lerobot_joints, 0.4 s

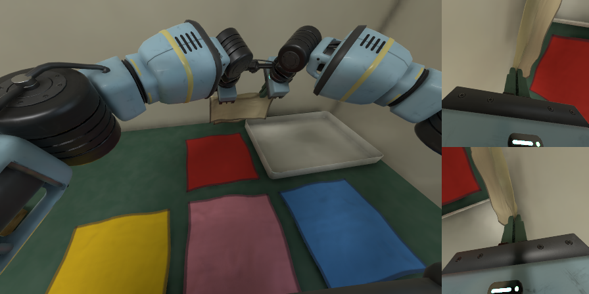R joints 128 34 -86 79 69 -69 -46, 729 -208 192, 62 6 -78, 78 5 62, 2. L joints 133 -8 -94 49 68 -76 -24, 715 -53 189, 61 6 -79, -78 -7 -62, 2. Torso joints 338. Base. Head -5 45. Camera 217 -7 441, 70 -6 -71, -9 -100 0
{"right_j1.pos": 128.3, "right_j2.pos": 34.3, "right_j3.pos": -85.6, "right_j4.pos": 79.0, "right_j5.pos": 68.9, "right_j6.pos": -69.3, "right_j7.pos": -46.3, "right_grip.pos": 2, "left_j1.pos": 133.1, "left_j2.pos": -8.0, "left_j3.pos": -94.4, "left_j4.pos": 48.8, "left_j5.pos": 68.2, "left_j6.pos": -75.6, "left_j7.pos": -24.3, "left_grip.pos": 2, "t1.pos": 338.0, "forward.pos": 0.0, "left.pos": 0.0, "turn_left.pos": 0.0, "pan.pos": -5.1, "tilt.pos": 45.0}

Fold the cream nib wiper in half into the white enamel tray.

{"right_j1.pos": 128.3, "right_j2.pos": 34.3, "right_j3.pos": -85.6, "right_j4.pos": 79.1, "right_j5.pos": 68.8, "right_j6.pos": -69.3, "right_j7.pos": -46.2, "right_grip.pos": 0, "left_j1.pos": 133.1, "left_j2.pos": -7.9, "left_j3.pos": -94.4, "left_j4.pos": 49.0, "left_j5.pos": 68.2, "left_j6.pos": -75.6, "left_j7.pos": -24.2, "left_grip.pos": 0, "t1.pos": 338.0, "forward.pos": 10.3, "left.pos": -67.5, "turn_left.pos": 0.0, "pan.pos": -5.1, "tilt.pos": 45.0}
